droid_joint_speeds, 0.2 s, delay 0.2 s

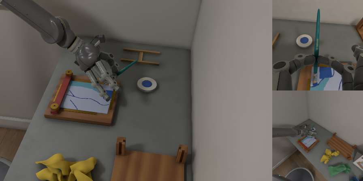R joints -63 44 -62 116 48 0 89, 723 20 96, 71 -35 -61, -42 -91 4, 4, tips 0 -18 158, 30 100 174, 0 10 160, -30 100 174. Torso joints 630. Base. Camera 474 -864 905, 26 67 -69, 95 -30 6

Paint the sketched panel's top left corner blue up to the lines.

[0.16, 0.04, 0.08, -0.13, -0.02, 0.03, -0.03, 1.00, 0.000, 0.000, 0.000, 0.000, 0.000, 0.000, 0.000, 0.000, 0.000, 0.000, 0.000, 0.000, 0.000, 0.000, 0.000, 0.00]
